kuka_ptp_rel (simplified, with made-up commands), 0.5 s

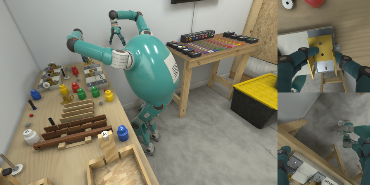R joints 133 85 -72 127 -57 98 75, 356 -201 1061, 0 0 -100, -100 1 0, 126, tips 0 -75 146, 12 74 147, -12 74 147. L joints 126 36 -83 66 -73 92 1, 573 13 964, -3 -1 -100, 55 -84 -1, 36, tips 0 28 145, 12 -17 144, -12 -34 147. Torso joints 399. Base. Camera -387 948 1443, 36 -73 -57, -92 -40 -7

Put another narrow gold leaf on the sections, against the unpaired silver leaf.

L: PTP_REL {A1 -1.01, A2 -0.10, A3 -0.33, A4 0.68, A5 -0.61, A6 -1.13, A7 0.37}
L: GRIP(21.7)
